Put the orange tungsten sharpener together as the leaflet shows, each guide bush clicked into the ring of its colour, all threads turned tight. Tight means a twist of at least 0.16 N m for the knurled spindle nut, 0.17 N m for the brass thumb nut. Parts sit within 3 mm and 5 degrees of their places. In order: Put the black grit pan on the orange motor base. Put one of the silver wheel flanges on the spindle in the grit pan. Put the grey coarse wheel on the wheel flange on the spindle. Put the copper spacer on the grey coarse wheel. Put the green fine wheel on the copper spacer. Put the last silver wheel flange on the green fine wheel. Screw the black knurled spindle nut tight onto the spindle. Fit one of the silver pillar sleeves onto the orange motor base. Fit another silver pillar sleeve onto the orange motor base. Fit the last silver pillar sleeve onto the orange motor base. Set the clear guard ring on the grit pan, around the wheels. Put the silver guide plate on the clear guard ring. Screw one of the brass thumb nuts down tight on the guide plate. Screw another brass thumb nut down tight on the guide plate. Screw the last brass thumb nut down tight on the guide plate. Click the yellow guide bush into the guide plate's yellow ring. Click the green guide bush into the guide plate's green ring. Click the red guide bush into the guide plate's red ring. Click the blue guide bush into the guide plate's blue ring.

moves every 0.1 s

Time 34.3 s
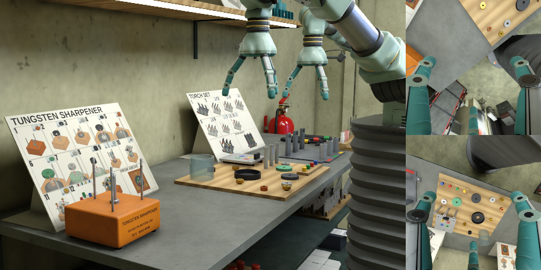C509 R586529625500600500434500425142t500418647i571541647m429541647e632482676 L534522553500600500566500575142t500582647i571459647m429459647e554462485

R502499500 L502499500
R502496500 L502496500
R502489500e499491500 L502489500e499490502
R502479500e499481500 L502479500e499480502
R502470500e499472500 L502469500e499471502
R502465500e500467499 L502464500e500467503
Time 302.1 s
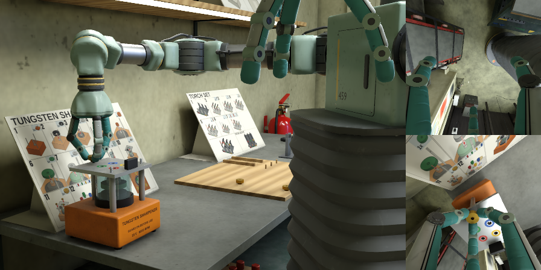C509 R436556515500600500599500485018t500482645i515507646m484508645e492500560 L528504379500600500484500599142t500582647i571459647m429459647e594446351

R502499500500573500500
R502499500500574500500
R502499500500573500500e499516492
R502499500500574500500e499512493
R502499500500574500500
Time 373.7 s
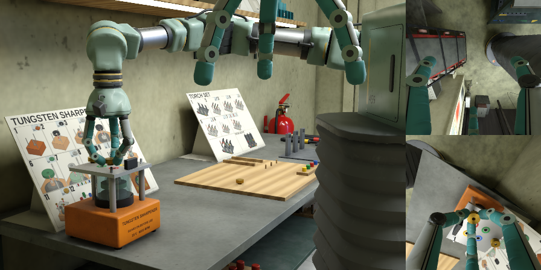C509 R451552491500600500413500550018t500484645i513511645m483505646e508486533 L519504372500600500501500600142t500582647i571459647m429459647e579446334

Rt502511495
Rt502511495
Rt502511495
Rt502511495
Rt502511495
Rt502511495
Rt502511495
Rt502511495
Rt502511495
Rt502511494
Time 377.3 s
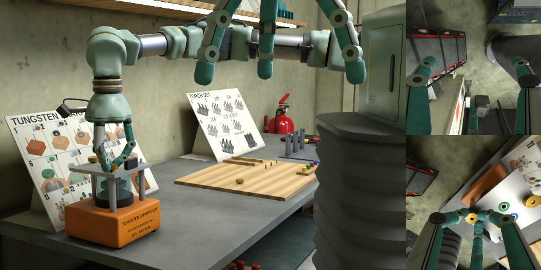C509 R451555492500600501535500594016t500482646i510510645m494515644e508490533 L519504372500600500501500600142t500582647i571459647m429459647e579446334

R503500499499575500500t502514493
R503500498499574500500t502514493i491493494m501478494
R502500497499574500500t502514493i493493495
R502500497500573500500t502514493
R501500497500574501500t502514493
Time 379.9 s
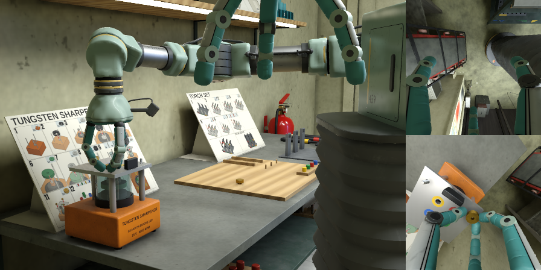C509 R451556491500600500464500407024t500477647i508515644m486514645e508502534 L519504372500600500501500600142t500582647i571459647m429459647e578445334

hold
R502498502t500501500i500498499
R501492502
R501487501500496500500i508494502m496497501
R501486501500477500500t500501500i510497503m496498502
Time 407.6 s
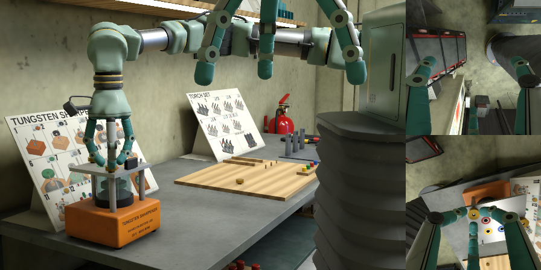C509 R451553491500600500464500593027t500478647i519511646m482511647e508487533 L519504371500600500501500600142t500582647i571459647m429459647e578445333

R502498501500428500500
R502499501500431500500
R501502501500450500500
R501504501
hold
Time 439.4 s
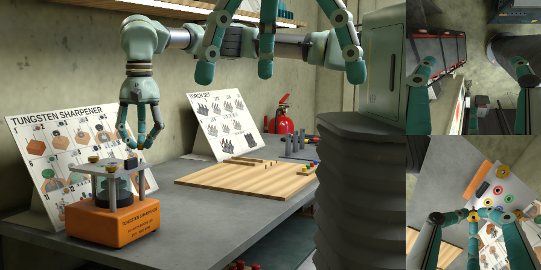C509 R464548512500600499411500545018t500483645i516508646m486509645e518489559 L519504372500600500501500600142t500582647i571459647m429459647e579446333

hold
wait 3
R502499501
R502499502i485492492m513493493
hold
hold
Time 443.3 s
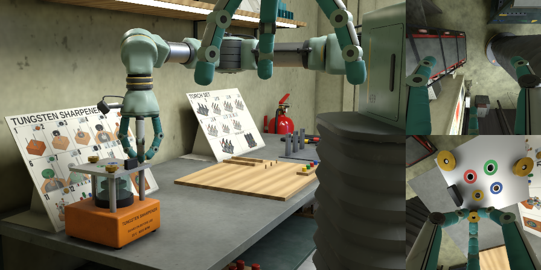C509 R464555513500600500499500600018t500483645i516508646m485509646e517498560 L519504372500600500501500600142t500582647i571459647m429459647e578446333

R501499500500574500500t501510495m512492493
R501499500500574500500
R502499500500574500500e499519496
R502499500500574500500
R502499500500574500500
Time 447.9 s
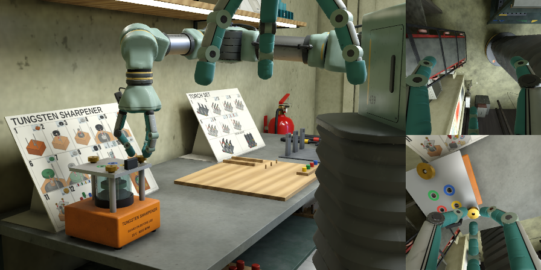C509 R464552513500600500596500529026t500479647i518511647m482511646e518491559 L519504372500600500501500600142t500582647i571459647m429459647e579446334

R501499500500428500500
R502498501500428500500
R502499501500428500500e499494497
R502499501500428500500
R501499501500428500500
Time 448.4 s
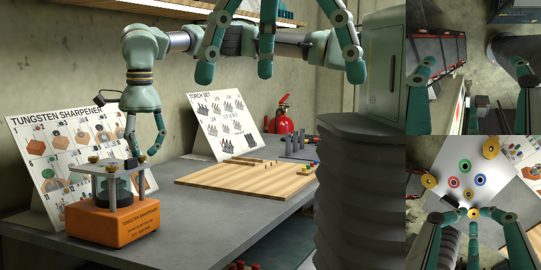C509 R464552513500600500527500596026t500479647i518511647m482511646e518487559 L519504372500600500501500600142t500582647i571459647m429459647e579446334

R501499501500428500500
R501498501500428500500
R501498500500428500500
R501499500500428500500
R501499500500428500500
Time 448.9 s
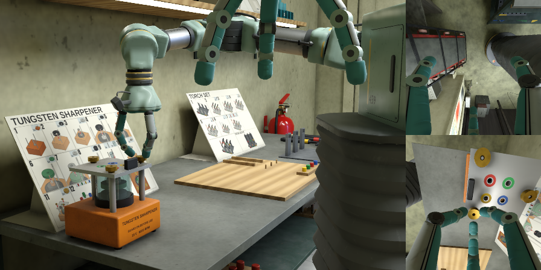C509 R464552513500600500433500574026t500479647i518511647m482511646e518484558 L519504372500600500501500600142t500582647i571459647m429459647e579446334

R501499501500428500500
R502500501500440500500
R502503501500462500500
R502504501
hold
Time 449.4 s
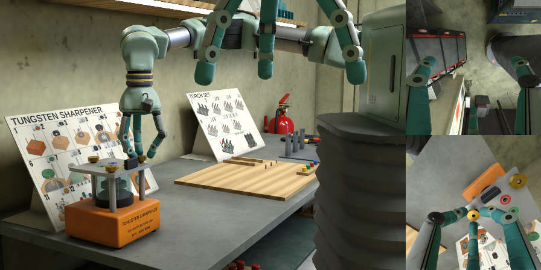C509 R464554513500600500402500520026t500479647i518511647m482511646e518482558 L519504372500600500501500600142t500582647i571459647m429459647e579446334

hold
hold
Rt500506500i495497500m504498500
hold
Ri495497499m504497500
Rt500503498i496497497m503498498
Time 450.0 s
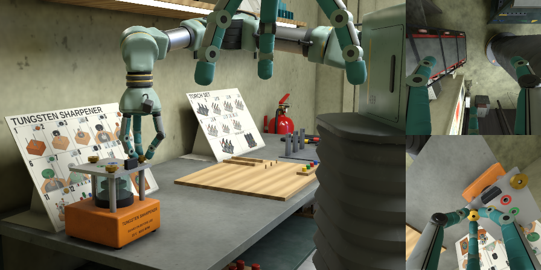C509 R464554513500600500402500520020t500483647i516510647m484510647e518483558 L519504372500600500501500600142t500582647i571459647m429459647e579446334

Rt500508496i490494494m510494495
Rt500512494i484490491m515491491
R501499501500512500500t500510495i487492493m513492493
R502500501500534500500t500505498i495497498m506496497
R502501501500555500500i495497497
R502501500499568500500t500502499i493497497m506496497
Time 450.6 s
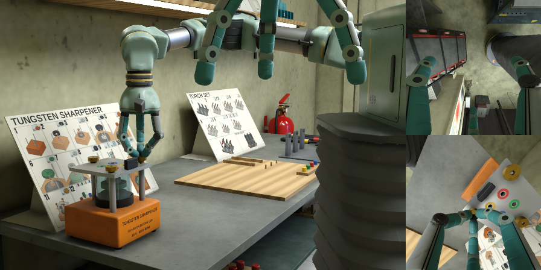C509 R464553513500600500407500538010t500489644i512506645m487508645e518483558 L519504372500600500501500600142t500582647i571459647m429459647e579446334

R502501500499573500500t500503498i492496496m507495496
R502501500499574500500t500504498i491495495m508495495e498514501
R502501500500574500500i490495495m509494495
R502501500500574499500t500506497i489494494m510494494
R502501500500574499500i488494493m511493493
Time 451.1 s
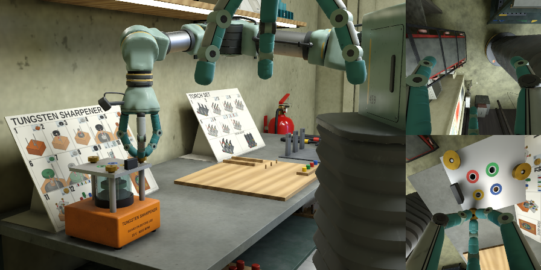C509 R464553513499600500482500598011t500489644i513506645m488508645e518487559 L519504372500600500501500600142t500582647i571459647m429459647e579446334

R502501500499574500500t500507496i487493492m512492493
R502501500500574500500
R502501500499574500500
R502501500499574500500
R502501500499574500500
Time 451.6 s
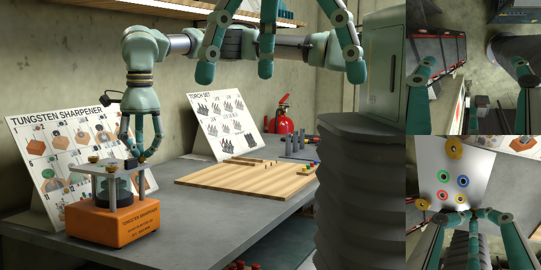C509 R464553513499600500581501559011t500488644i513506645m488507645e518490560 L519504372500600500501500600142t500582647i571459647m429459647e579446334

R502501499500574500500
R501501499500575499500
R501501500499575499500
R501501500499574500500e498518498 Le497499501
R501501500499574500500
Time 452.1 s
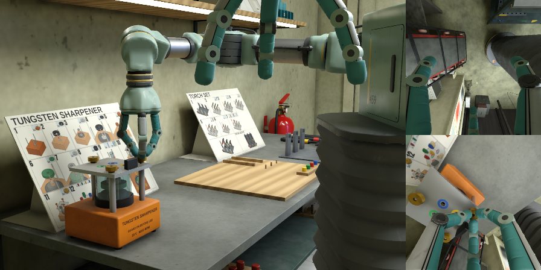C509 R464553513500600500592500460011t500488644i513506645m488507645e517495560 L519504372500600500501500600142t500582647i571459647m429459647e578446334

R501501500500574500500
R501501500500574500500
R501501500500574500500
R501501501499574500500
R501501501499575500500
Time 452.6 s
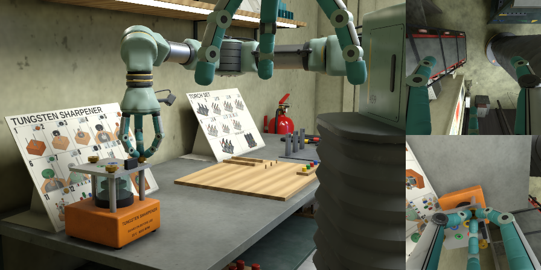C509 R464553513500600500514500401011t500488644i513505645m488507645e517501559 L519504372500600500501500600142t500582647i571459647m429459647e578446334

R501501501499575500500
R502501501500575500500
R502501501500574500500
R502501501500574500500
R502501501499562500500
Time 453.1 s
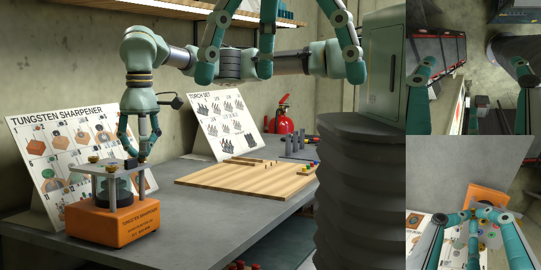C509 R464554513499600500422500437011t500488644i513506645m488507645e517506558 L519504371500600500501500600142t500582647i571459647m429459647e579446333

R502501501499540500500
hold
hold
hold
hold
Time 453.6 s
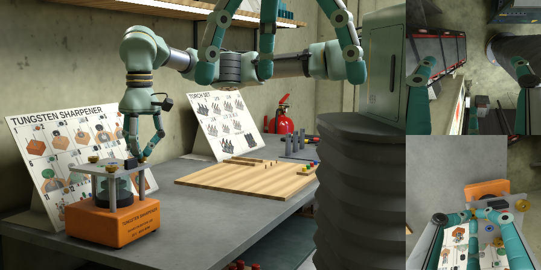C509 R464554513499600500405499467011t500488644i513506645m488507645e517509558 L519504372500600500501500600142t500582647i571459647m429459647e579446333

Rt500506497i488495494m511494494
Rt500500499i495499497m504497497
Rt500493502i503503501m497502501
Rt500491503i506505502m494503502
Rt500489503i507506502m493504502
Rt500489503m493504502
Rt500496501i502501501m497502501
Rt500501500m499500500
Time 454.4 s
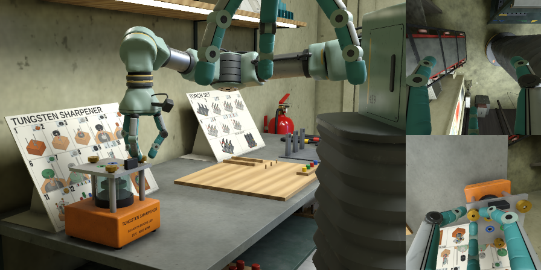C509 R464554513499600500405499468029t500476647i518510646m480512647e517509558 L519504372500600500501500600142t500582647i571459647m429459647e579446333

R501498500i501501501m501499500
R501495500
R501494500500488500500i502501501
R502494500500467500500
R502497501500446500500i501500500e499491500
R502498501500433500500i499500500
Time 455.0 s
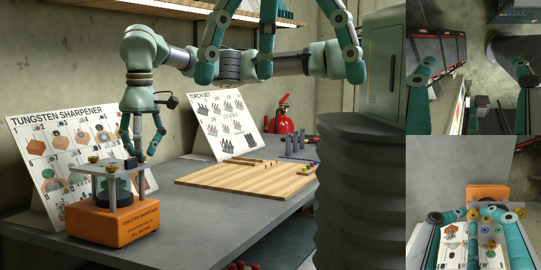C509 R464553513500600500418500443027t500478647i519511647m481511647e517507558 L519504372500600500501500600142t500582647i571459647m429459647e579446334

R501499501500429500500
R501499501500427500500
R501498501500427501500
R501498501500427501500
R501498501500428501500
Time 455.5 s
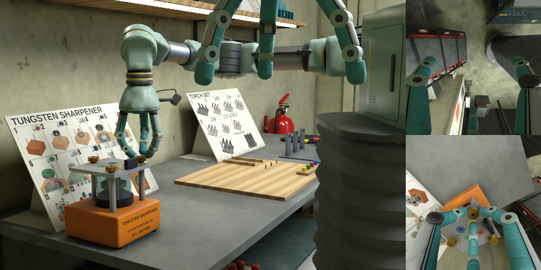C509 R464553513500600500505500400027t500478647i518511647m481511647e517501560 L519504372500600500501500600142t500582647i571459647m429459647e579446333

R501499501500428500500
R502499501500428500500
R501499501500427500500
R502499500500427500500
R501498501500427501500
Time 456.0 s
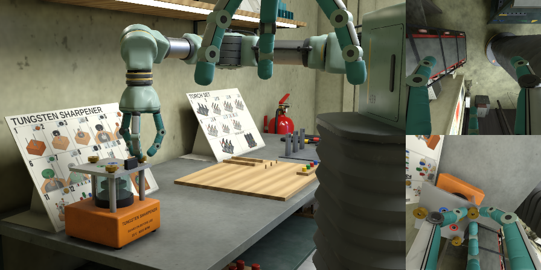C509 R464553513500600500587500451027t500478647i518511647m481511647e517495560 L519504372500600500501500600142t500582647i571459647m429459647e579446333

R502498500500427501500
R501498501500428501500
R501499501500428500500
R501499501500428500500
R502499501500427500500
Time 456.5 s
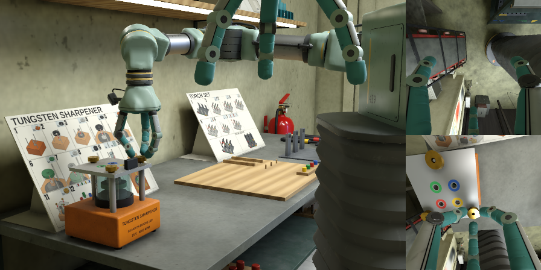C509 R464553513500600500588500548027t500478647i518511647m481511647e518490559 L519504372500600500501500600142t500582647i571459647m429459647e579446333

R501498501500427501500
R502499500500427501500
R501498500500427500500
R502499500500427500500
R501499501500427500500
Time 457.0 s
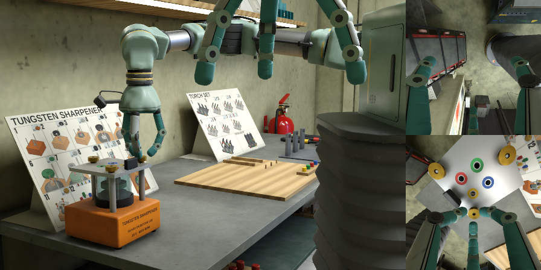C509 R464553513500600500504500600027t500478647i518511647m481511647e518486559 L519504372500600500501500600142t500582647i571459647m429459647e579446333

R501499501500428501500e499496497
R501499501500428500500
R501498501500427500500
R501498501500427500500
R502500501500439500500
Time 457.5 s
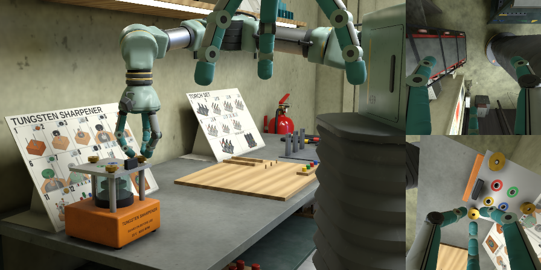C509 R464553513500600500417500556027t500478647i518511647m481511647e518483558 L519504372500600500501500600142t500582647i571459647m429459647e579446334

R502503501500461501500
R502504501
R501503501
hold
hold
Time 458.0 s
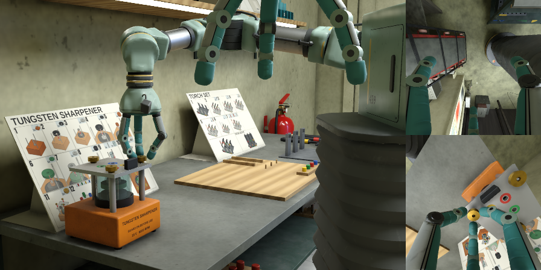C509 R464554513499600500403500525027t500478647i518511647m481511647e518483558 L519504372500600500501500600142t500582647i571459647m429459647e579446334

Rt500506500i495497500m505497500
hold
Rt500506500m505497500
Rt500503498i495496497m505497497
Rt500508495i488493493m511494493
hold
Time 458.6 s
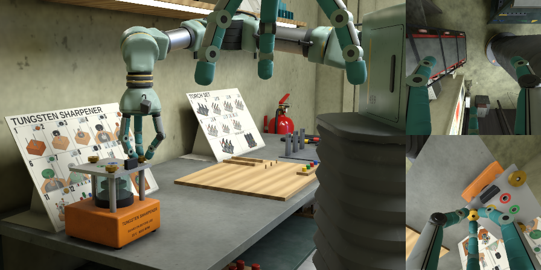C509 R464554513499600500403499525018t500483646i515509647m485509647e518483558 L519504372500600500501500600142t500582647i571459647m429459647e579446334

R502499500500512500500t500506497i490495495m509495495
R502500501500534499500t500501499i495498497m504498498
R502501501500556499500t500500501i495498498m505497498
R502501501500569499500t500501500i494497497m506497497
R503501501500573500500t500502499i493497496m507496496
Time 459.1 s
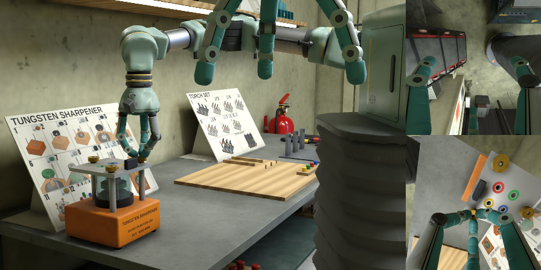C509 R464554513500600500425500567011t500488644i512506645m488507645e518484558 L519504372500600500501500600142t500582647i571459647m429459647e579446334

R503501501500574500500t500503499i492496496m508495496
R503501500499574500500t500503498i491495495m509495495
R503501500499574500500t500504498i489495494m510494495e498515501
R502501500499574500500t500505498i488494494m511493494
R502501500500574499500t500506497i487494493m512493493
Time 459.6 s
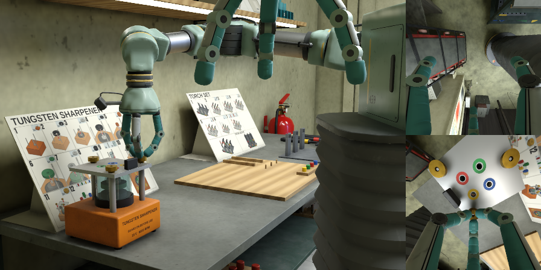C509 R464554513499600500508500600011t500488644i513506645m488508645e518488559 L519504372500600500501500600142t500582647i571459647m429459647e579446334

R502501500500574499500i486493492m513492493
R502501500500574499500
R502501499499575500500
R502501500499575500500
R502501500499575500500
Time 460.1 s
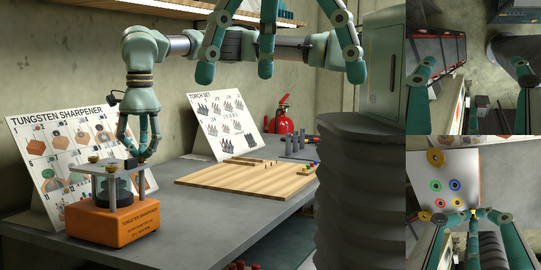C509 R464554513500600500589500545011t500488644i513505645m488507645e518492560 L519504372500600500501500600142t500582647i571459647m429459647e578446333

R501501500500574500500
R501501500500574500500
R501501500500574500500
R501501500500574500500
R501501500499574500500
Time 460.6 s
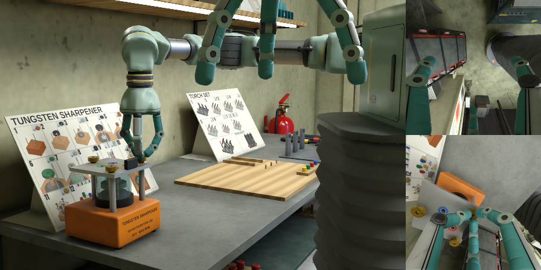C509 R464554513499600500579500438011t500487644i513505645m488507645e517496560 L519504372500600500501500600142t500582647i571459647m429459647e578446334

R501501500499574500500
R501501501499575500500e498519497 Le498499501
R501501501500575500500
R501501501500575499500
R501501501500574500500
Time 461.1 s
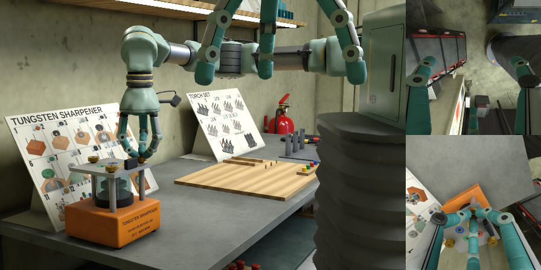C509 R464554513499600500487500401011t500487644i513505645m488507645e517502559 L519504372500600500501500600142t500582647i571459647m429459647e579446334

R502501501499574500500
R502501501499574500500
R502501501499574500500
R502501501499562499500
R502501501500540499500
